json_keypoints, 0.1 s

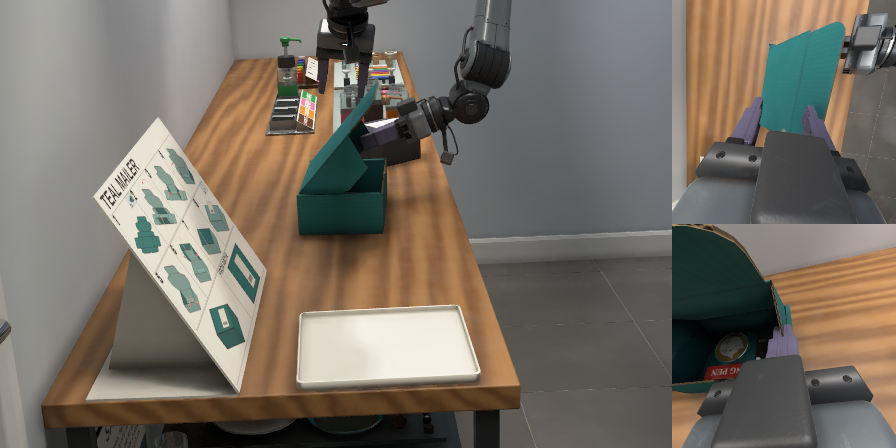R 65 -92 114, 93 12 -34, 13 -99 2, 2. L 82 56 252, 19 -42 -89, -98 -12 -15, 58. Base. Camera -267 1851 607, 19 -93 -32, -98 -19 -5
{"right": {"points": [-46.6, -106.2, 155.3, 63.9, -81.0, 114.2, 66.8, -102.6, 114.5]}, "left": {"points": [59.6, 107.0, 358.2, 43.8, 51.6, 245.9, 120.4, 61.3, 257.5]}, "base": [0.0, 0.0, 0.000]}

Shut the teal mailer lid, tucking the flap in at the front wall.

{"right": {"points": [-47.4, -106.2, 155.0, 63.3, -81.6, 114.6, 66.0, -101.4, 114.8]}, "left": {"points": [46.1, 101.2, 348.3, 28.6, 45.7, 236.4, 105.4, 54.8, 247.1]}, "base": [0.0, -0.1, 0.000]}
